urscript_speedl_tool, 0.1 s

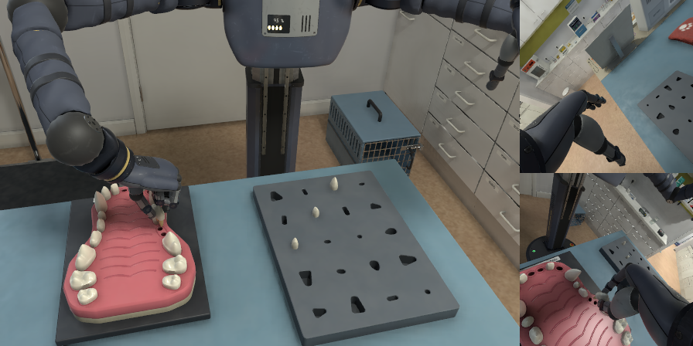R -164 570 603, 0 100 0, 84 0 55, 3, tips 15 34 124, 16 59 126, 7 45 65, -10 42 57, -22 41 52. L 382 358 621, 0 100 0, -8 0 100, 96, tips 15 12 123, 21 -106 124, 4 -106 125, -13 -107 122, -28 -104 102. Base. Camera 682, 1 63 78, 100 -2 0

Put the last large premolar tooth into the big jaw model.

speedl(in_tool([-0.007, -0.004, 0.087, 0.00, 0.00, 0.00]), a=5) # right
rq_move(255) # right
set_thumb([0.000, 0.000, 0.000]) # right
set_index([0.000, 0.000, 0.000]) # right
set_middle([0.000, 0.000, 0.000]) # right
set_ring([0.000, 0.000, 0.000]) # right
set_little([0.000, 0.000, 0.000]) # right
speedl(in_tool([0.000, 0.000, 0.000, 0.00, 0.00, 0.00]), a=5) # left
rq_move(0) # left
set_thumb([0.000, 0.000, 0.000]) # left
set_index([0.000, 0.000, 0.000]) # left
set_middle([0.000, 0.000, 0.000]) # left
set_ring([0.000, 0.000, 0.000]) # left
set_little([0.000, 0.000, 0.000]) # left
set_base([0.000, 0.000, 0.00])
